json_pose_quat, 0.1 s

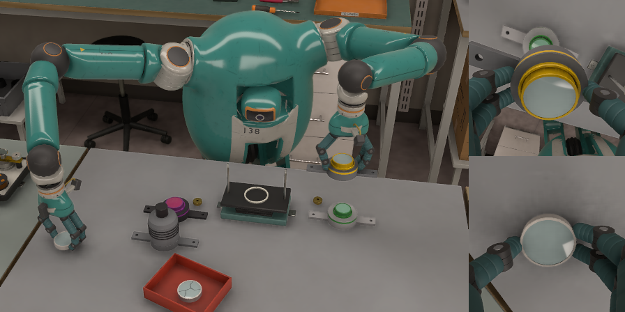R 367 -588 20, 0 1 -100, 69 72 0, 47, tips 0 -32 145, 12 32 147, -12 32 147. L 476 81 176, -1 -1 -100, -15 -99 1, 62, tips 0 42 145, 12 -37 146, -12 -36 147. Base. Camera 1516 -469 1051, -78 21 -59, 27 96 -2
{"right": {"position": [0.367, -0.588, 0.020], "rotation": [0.002, -0.374, -0.927, -0.003], "gripper": 0.047, "thumb": [0.000, -0.032, 0.145], "index": [0.012, 0.032, 0.147], "middle": [-0.012, 0.032, 0.147]}, "left": {"position": [0.476, 0.081, 0.176], "rotation": [0.006, 0.997, -0.077, -0.006], "gripper": 0.062, "thumb": [0.000, 0.042, 0.145], "index": [0.012, -0.037, 0.146], "middle": [-0.012, -0.036, 0.147]}, "base": [0.000, 0.000, 0.000]}

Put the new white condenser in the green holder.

{"right": {"position": [0.368, -0.577, 0.051], "gripper": 0.032, "thumb": [0.000, -0.018, 0.142], "index": [0.012, 0.021, 0.145], "middle": [-0.012, 0.021, 0.145]}, "left": {"position": [0.476, 0.081, 0.177], "rotation": [0.006, 0.997, -0.078, -0.007], "gripper": 0.047, "thumb": [0.000, 0.013, 0.139], "index": [0.012, -0.014, 0.141], "middle": [-0.012, -0.014, 0.142]}}
